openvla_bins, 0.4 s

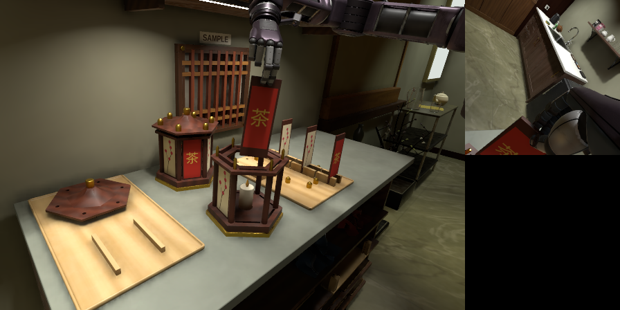R 70 -157 563, -12 94 32, 6 33 -94, 0, tips 13 34 104, 20 47 105, 5 47 105, -9 35 47, -18 36 43. Base. Camera 446, 6 -93 -37

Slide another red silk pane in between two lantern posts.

125 146 129 129 120 126 0 128 128 128 128 128 128 128 128 128 128 128 128 128 128 128 128 128 128
